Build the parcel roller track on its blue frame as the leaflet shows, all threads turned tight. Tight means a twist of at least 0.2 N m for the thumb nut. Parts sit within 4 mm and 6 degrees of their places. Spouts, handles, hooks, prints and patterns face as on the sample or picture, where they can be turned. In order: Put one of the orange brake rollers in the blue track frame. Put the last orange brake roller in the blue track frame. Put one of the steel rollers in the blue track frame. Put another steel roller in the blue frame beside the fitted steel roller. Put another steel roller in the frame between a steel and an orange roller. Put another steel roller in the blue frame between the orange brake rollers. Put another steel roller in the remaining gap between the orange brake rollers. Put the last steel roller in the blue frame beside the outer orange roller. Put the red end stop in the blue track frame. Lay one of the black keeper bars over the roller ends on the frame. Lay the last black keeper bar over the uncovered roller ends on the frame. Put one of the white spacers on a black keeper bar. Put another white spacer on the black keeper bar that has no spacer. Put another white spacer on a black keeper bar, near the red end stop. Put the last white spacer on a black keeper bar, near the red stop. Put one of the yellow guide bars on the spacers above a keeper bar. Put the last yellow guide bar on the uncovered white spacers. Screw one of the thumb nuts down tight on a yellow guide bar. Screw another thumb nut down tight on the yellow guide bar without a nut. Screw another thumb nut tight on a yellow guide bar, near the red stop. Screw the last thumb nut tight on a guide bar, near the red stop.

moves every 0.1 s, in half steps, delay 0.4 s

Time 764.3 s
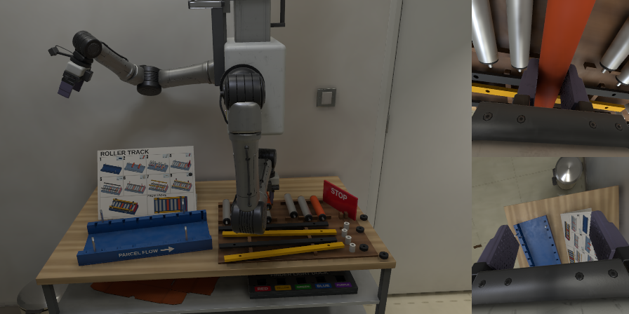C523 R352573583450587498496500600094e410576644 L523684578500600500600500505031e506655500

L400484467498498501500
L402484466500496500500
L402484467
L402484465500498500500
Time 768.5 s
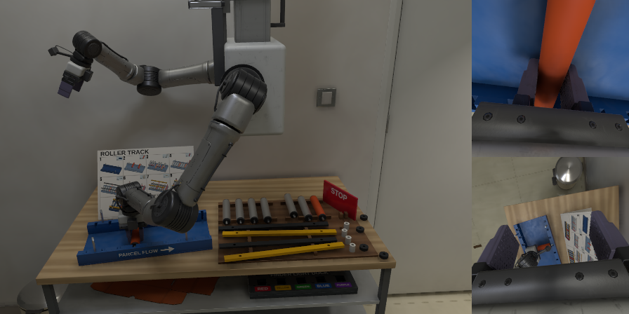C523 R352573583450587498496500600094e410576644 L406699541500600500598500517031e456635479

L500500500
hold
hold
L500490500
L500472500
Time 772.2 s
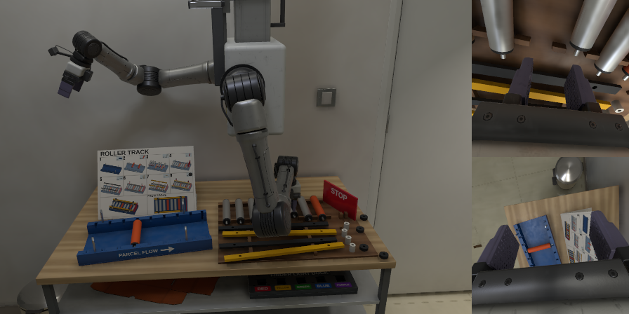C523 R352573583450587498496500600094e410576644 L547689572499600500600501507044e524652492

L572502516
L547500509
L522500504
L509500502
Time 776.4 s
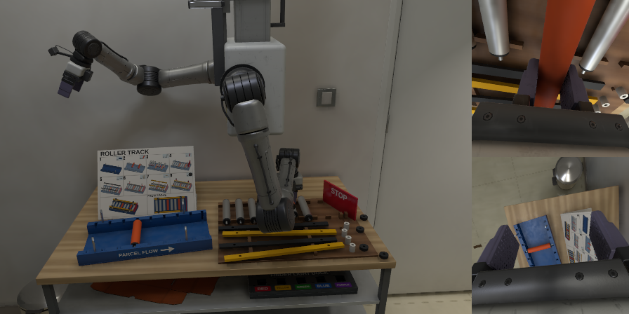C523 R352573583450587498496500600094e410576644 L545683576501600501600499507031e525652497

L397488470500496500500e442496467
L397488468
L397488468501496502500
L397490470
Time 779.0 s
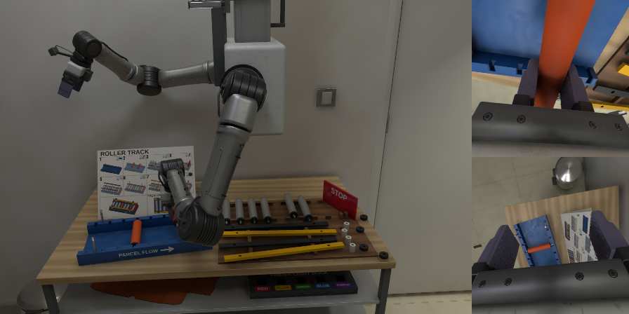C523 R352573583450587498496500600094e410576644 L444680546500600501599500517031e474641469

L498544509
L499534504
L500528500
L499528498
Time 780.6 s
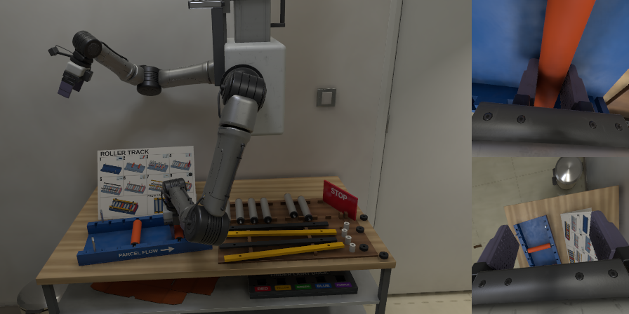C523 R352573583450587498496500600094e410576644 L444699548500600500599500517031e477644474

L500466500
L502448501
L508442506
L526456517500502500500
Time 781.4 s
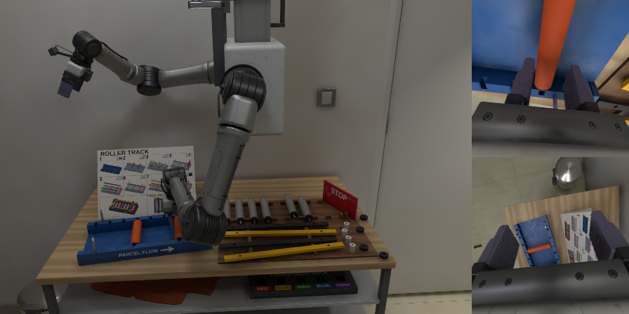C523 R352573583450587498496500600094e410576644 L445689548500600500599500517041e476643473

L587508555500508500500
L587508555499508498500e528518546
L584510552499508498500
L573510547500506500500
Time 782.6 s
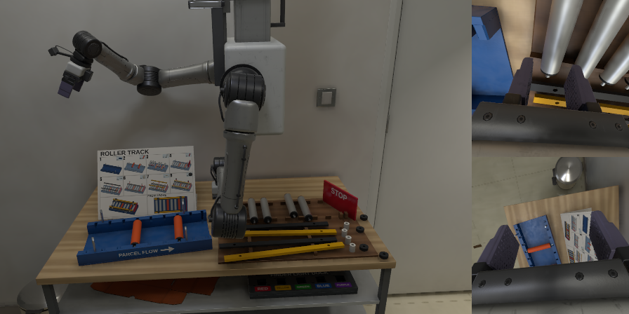C523 R352573583450587498496500600094e410576644 L486690574500600500600500506044e492653493

L501506510500502500500
L502514522
L502520535500502500500
L503526537500502500500
L501532525
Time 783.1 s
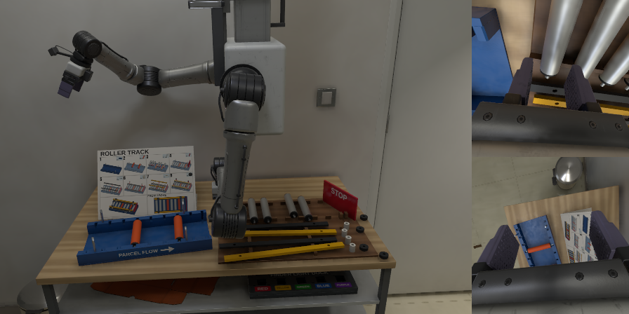C523 R352573583450587498496500600094e410576644 L486690574500600500600500506044e492653493

L501534510
L501528502
L500522500
L500512500
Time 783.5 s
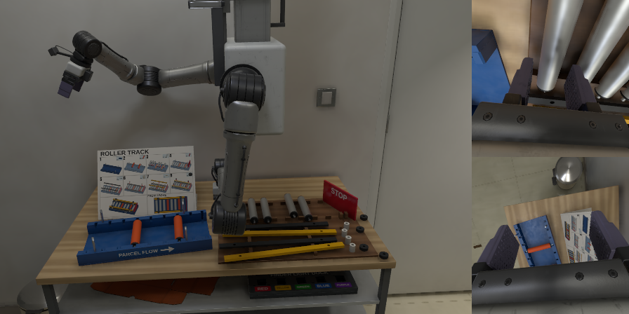C523 R352573583450587498496500600094e410576644 L487694581500600500600500504044e492654499

hold
hold
L500500500500500500481
hold
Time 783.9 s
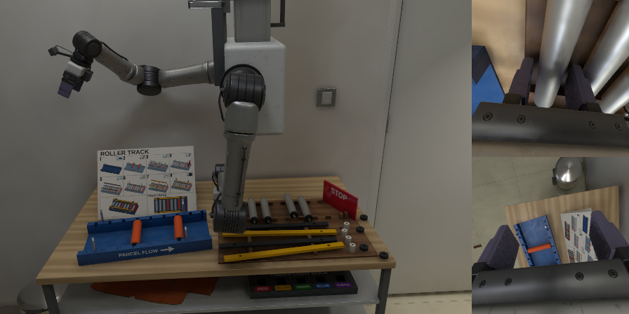C523 R352573583450587498496500600094e410576644 L487701582500600500600500504044e493654501

hold
hold
hold
hold
hold
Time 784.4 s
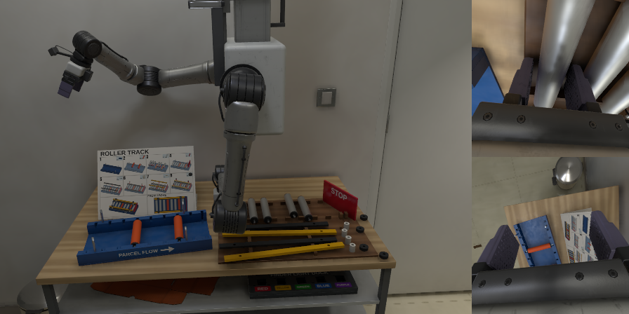C523 R352573583450587498496500600094e410576644 L487701582500600500600500504039e493654501

hold
L500482500
L500462500
L496440499
L486426496
L462432486
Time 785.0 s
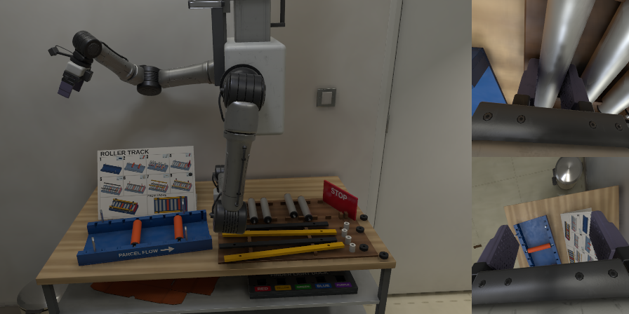C523 R352573583450587498496500600094e410576644 L487701582500600500600500504031e493654501

L438446475500498500500
L421454465
L413458461500498500500
L409462460500496500500
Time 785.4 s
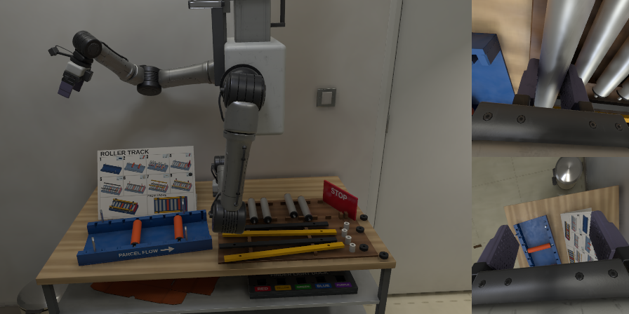C523 R352573583450587498496500600094e410576644 L486690582500600500600500504031e491654501

L405468462
L403478460500498500500
L402490458500496500500
L402496458
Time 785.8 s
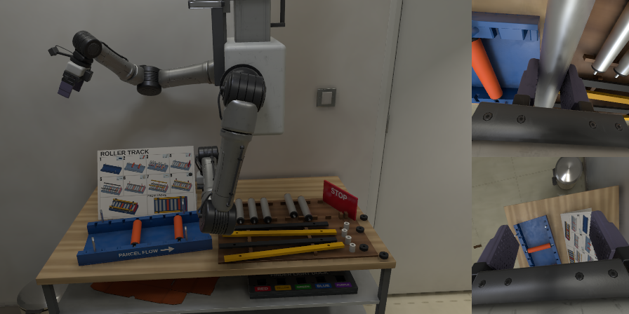C523 R352573583450587498496500600094e410576644 L470679575500600500600500505031e482651496

L402498458501496502500
L400498459
L402500458500496500500
L402500458
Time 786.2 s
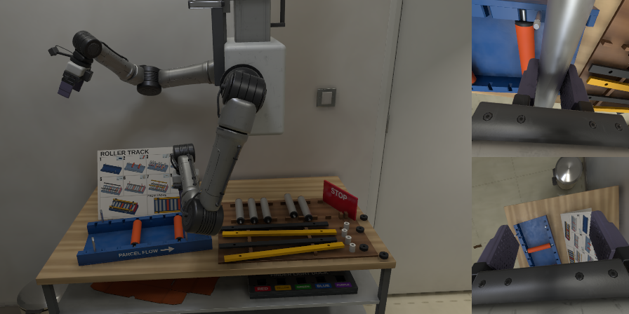C523 R352573583450587498496500600094e410576644 L452674567500600500600500507031e472647490

L402498458499496502500
L400498457499496502500
L400498459
L402498458500496500500
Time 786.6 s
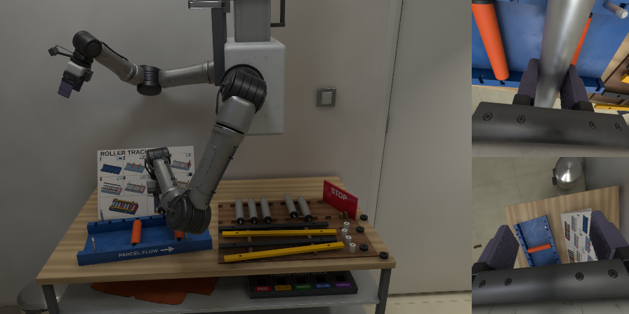C523 R352573583450587498496500600094e410576644 L428674557501600500599499510031e463642485

L402498458
L402498458501496502500
L402498458
L409500462500498500500
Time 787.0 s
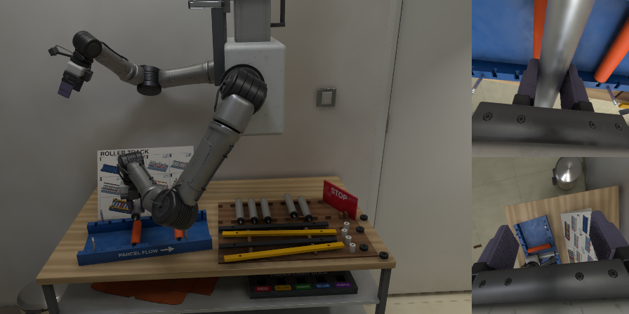C523 R352573583450587498496500600094e410576644 L406674548500600499599500513031e454635482

L419502466500496500500
L438512475
L459522483
L476522490
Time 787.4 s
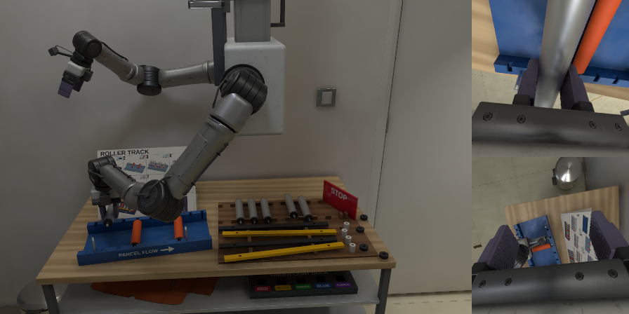C523 R352573583450587498496500600094e410576644 L385674539500600500599500515031e445629483

L488516495
L496508499
hold
hold
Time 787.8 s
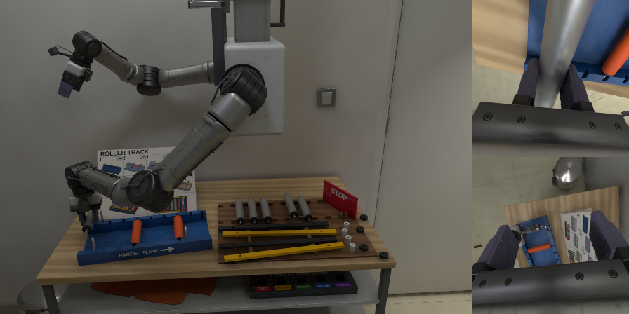C523 R352573583450587498496500600094e410576644 L371677533501600500599500517031e438624487

hold
hold
L497514503
L496532507
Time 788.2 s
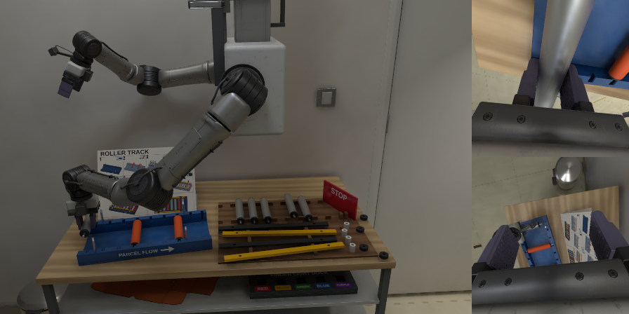C523 R352573583450587498496500600094e410576644 L369679532500600499599500517031e438624489

L498546513
L498552513
L498546507
L499534502
L500528500
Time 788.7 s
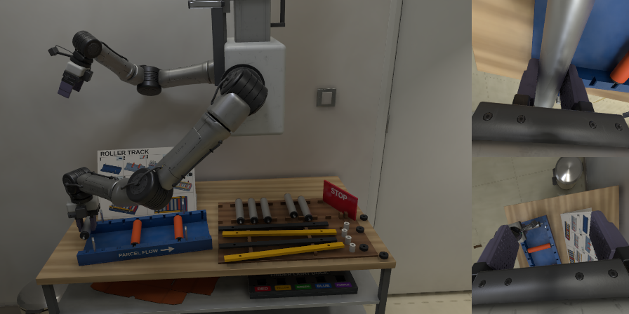C523 R352573583450587498496500600094e410576644 L369682533500600499599500517031e438624491

L500528500
L500528500
L500524500
hold
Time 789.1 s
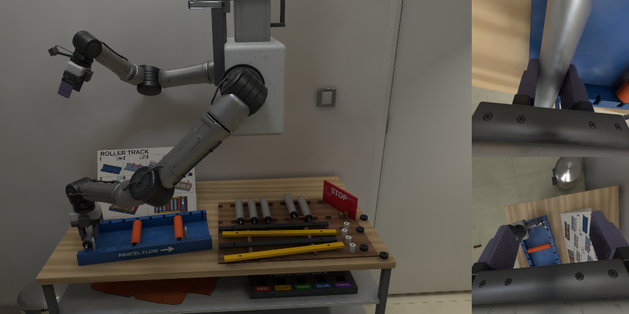C523 R352573583450587498496500600094e410576644 L368692534500600499599500517031e438625497

L501502502
hold
hold
L500500500500500500510
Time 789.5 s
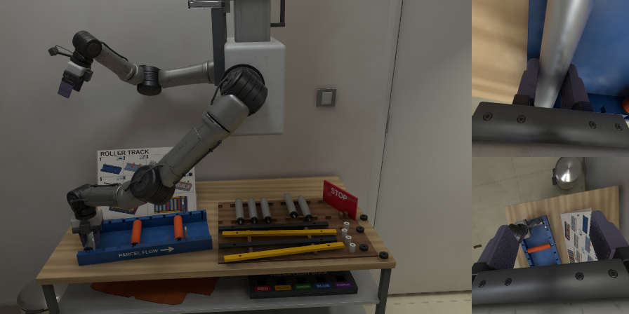C523 R352573583450587498496500600094e410576644 L368698534500600499599500517031e438626500

hold
hold
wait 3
L500490500
L500474500
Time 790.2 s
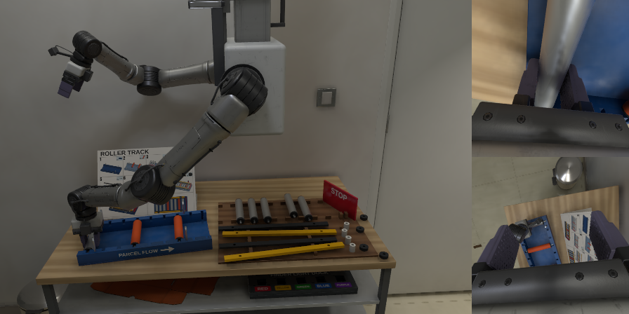C523 R352573583450587498496500600094e410576644 L368699535500600499598500517033e438626500

L502454499
L509440502
L525448507
L551470516502502499500
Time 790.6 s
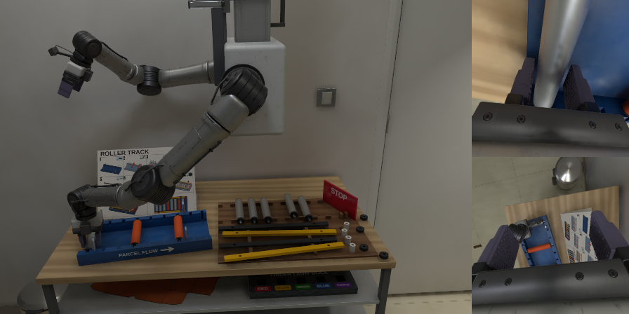C523 R352573583450587498496500600094e410576644 L369698535500600499598500517041e438626500

L576490523
L594500528500502500500
L601504532500504500500e549532467
L606506533
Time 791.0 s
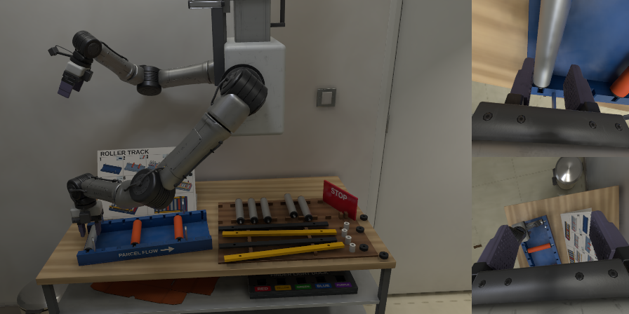C523 R352573583450587498496500600094e410576644 L371687535500600499598500517041e439626493

L603504532499502498503
L603504532499504498500
L604504534
L603504532500502500500
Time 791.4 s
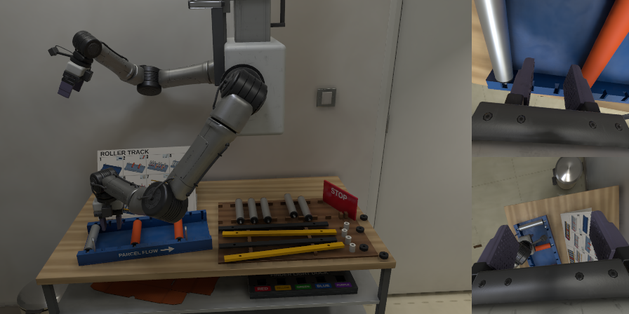C523 R352573583450587498496500600094e410576644 L390686541499600500599501515041e449633485

L603504532500504500500
L603504532
L603504532499504498500
L603504532
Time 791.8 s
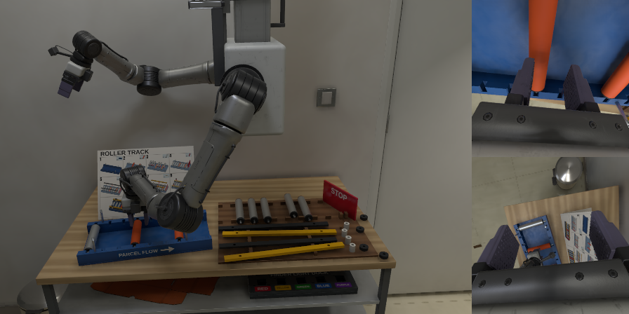C523 R352573583450587498496500600094e410576644 L412686548500600500599500513041e460639482

L601502532502502499500
L603502532502504499500
L603504532
L603504532499504498500
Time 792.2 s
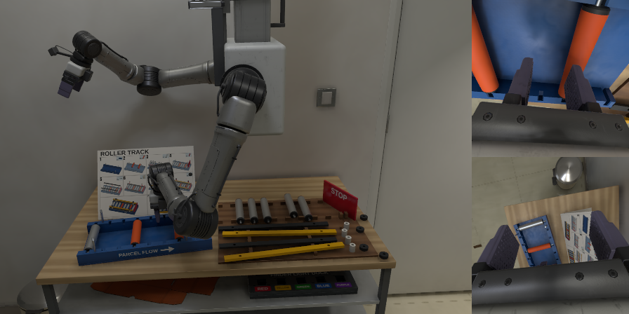C523 R352573583450587498496500600094e410576644 L435687555500600500599501511044e471644482

L603504532
L604504534500502500500
L603506532500504500500
L603506532
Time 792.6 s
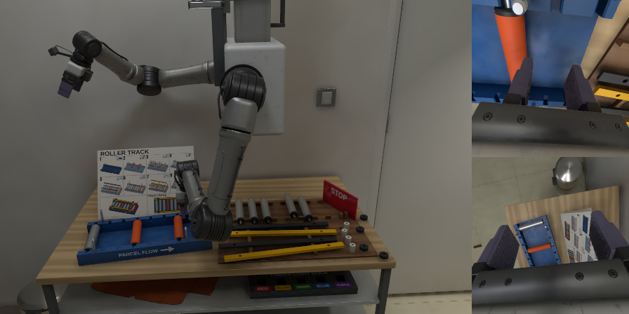C523 R352573583450587498496500600094e410576644 L457688562500600500600500508044e482649484

L596506530500502500500
L585506527500502500500
L562506519
L534504511500502500500
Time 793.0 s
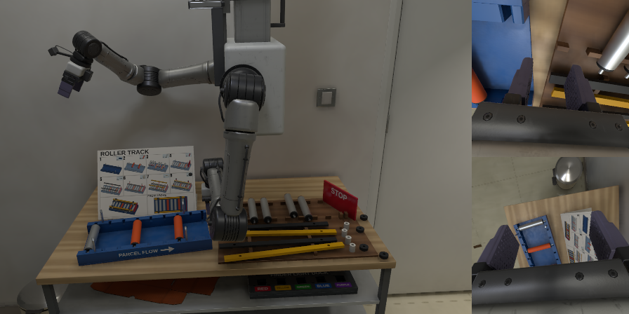C523 R352573583450587498496500600094e410576644 L480689569500600500600500506044e493652489

L516502506
hold
L502500501
hold
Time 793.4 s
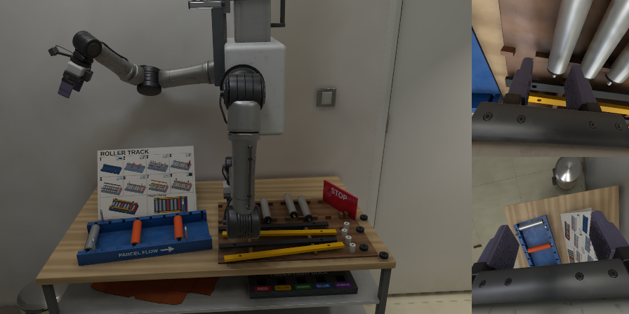C523 R352573583450587498496500600094e410576644 L498690574500600500600500505044e503654493

hold
hold
L499506511
L499514523
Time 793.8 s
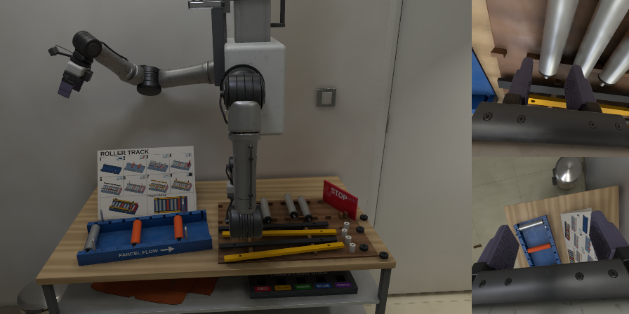C523 R352573583450587498496500600094e410576644 L500690575500600500600500504044e504654494

L498522534499500498500
L498528534
L499532523
L500532508
L501528502
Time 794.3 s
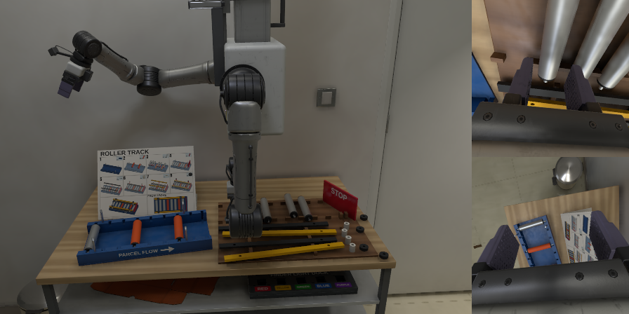C523 R352573583450587498496500600094e410576644 L500692578500600500600500504044e504654496

L500522500
L500512500
hold
hold
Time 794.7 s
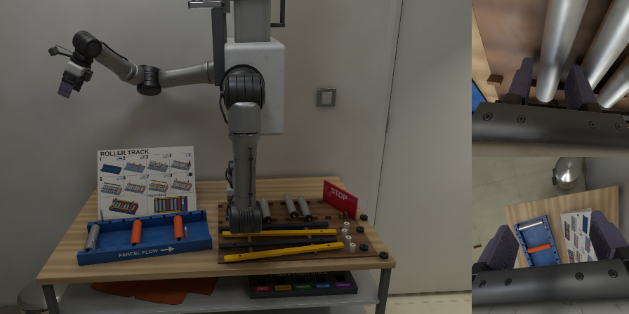C523 R352573583450587498496500600094e410576644 L500698583500600500600500504044e504655501

L500500500500500500481
hold
L500502500
hold
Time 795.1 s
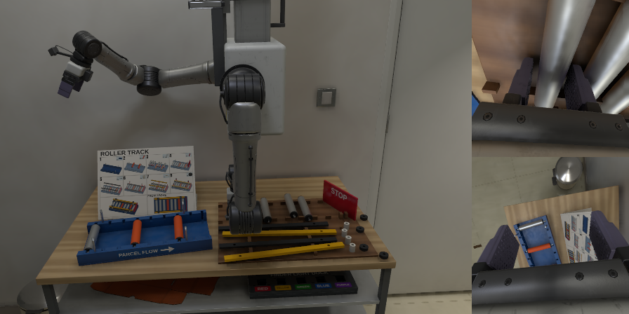C523 R352573583450587498496500600094e410576644 L500701583500600500600500504044e504655501

hold
hold
hold
hold
L498482501
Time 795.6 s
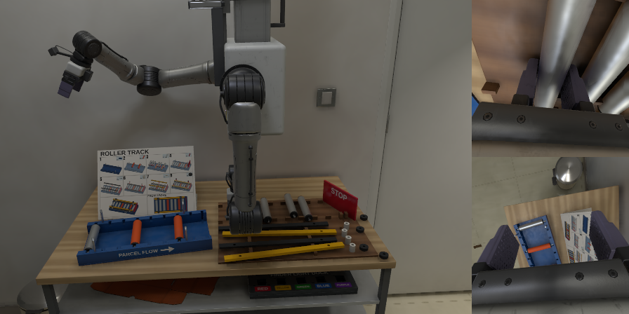C523 R352573583450587498496500600094e410576644 L500702583500600500600500504031e504655501

L498462501
L496440499
L488430495
L464440486
L439456477500498500500
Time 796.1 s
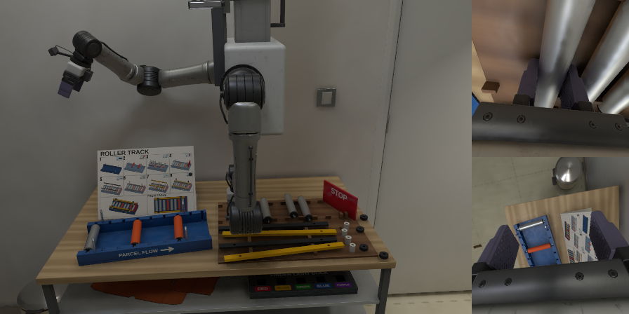C523 R352573583450587498496500600094e410576644 L500700583500600500600500504031e504655501

L419466466500496500500e451494475
L409470462500496500500
L405472462
L403472462500496500500
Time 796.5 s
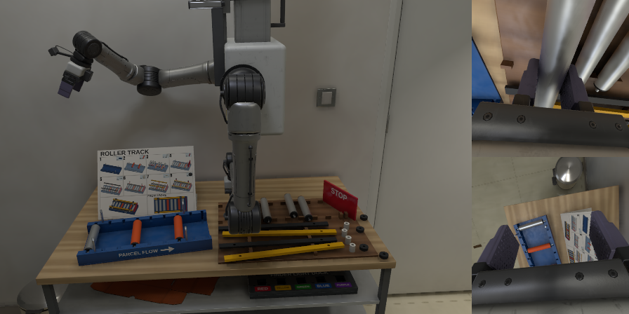C523 R352573583450587498496500600094e410576644 L496687581500600500600500504031e502655501

L403474460
L403476460500498500500
L403480462501496502500
L403486460
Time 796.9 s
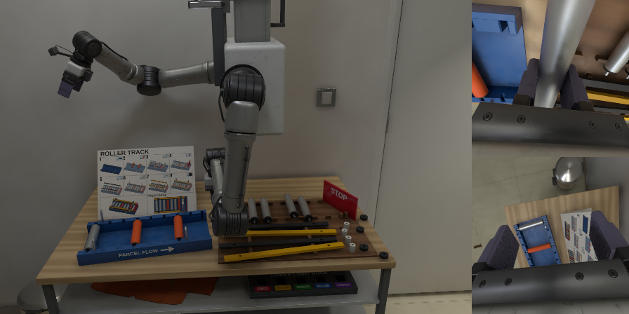C523 R352573583450587498496500600094e410576644 L478680573501600500600499506031e491653495

L403492460500496500500
L400496459
L401498461500496500500
L401498461
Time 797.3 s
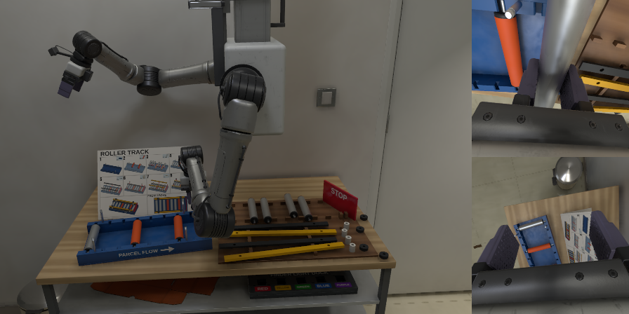C523 R352573583450587498496500600094e410576644 L456675565501600500600499509031e480650490

L402498458501496502500
L400498459
L400498459500496500500
L401498461
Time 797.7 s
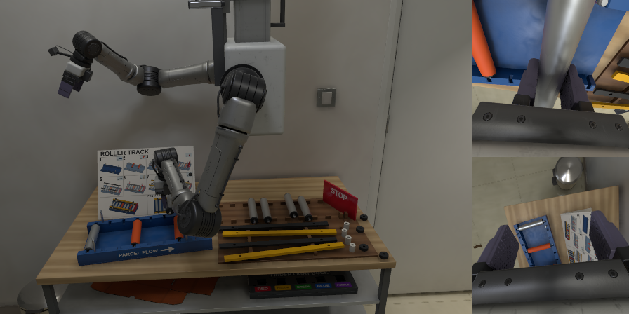C523 R352573583450587498496500600094e410576644 L435674556501600500599499511031e470645485

L401498461499498502500
L403500460499496502500
L409500462
L419502466500498500500
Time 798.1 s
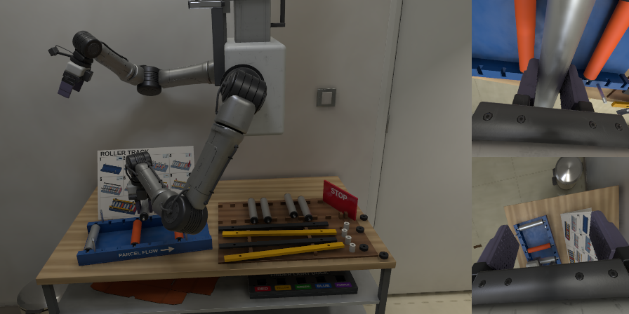C523 R352573583450587498496500600094e410576644 L413674547501600500599499514031e460639482

L438512475500498500500
L458522483501498502500
L476522490
L488514495
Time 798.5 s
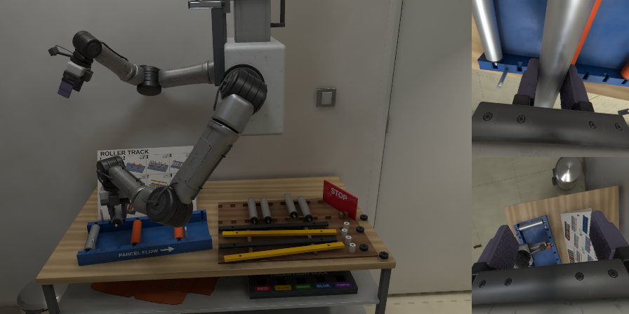C523 R352573583450587498496500600094e410576644 L392675539501600499599499516031e451633482

L496506499
L498502501
hold
hold
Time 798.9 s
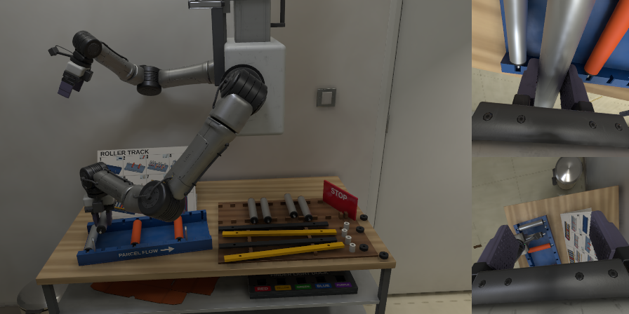C523 R352573583450587498496500600094e410576644 L382678534500600500598500517031e446630484

hold
L501516504
L500532508
L500546513
L497550511
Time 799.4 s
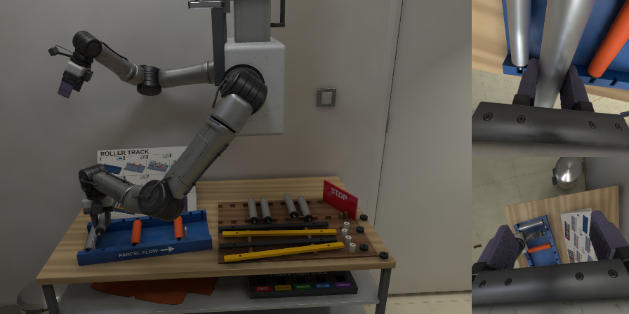C523 R352573583450587498496500600094e410576644 L381679534500600500599500517031e446630485

L498546507
L499534504
L500530500
L500528500
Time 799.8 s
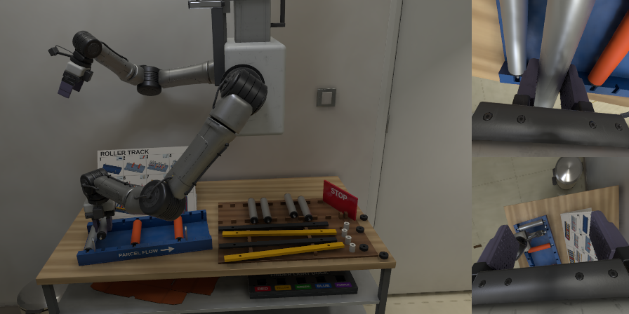C523 R352573583450587498496500600094e410576644 L381686536500600500599500517031e446631487

L502526499
L500522500
L500514500
L500504500
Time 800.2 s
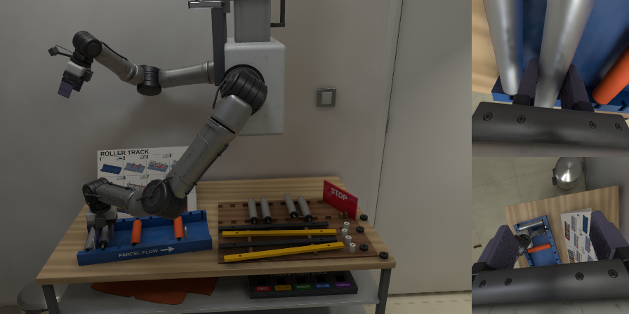C523 R352573583450587498496500600094e410576644 L381694537500600500599500517031e447633491

hold
hold
L500500500500500500510
hold
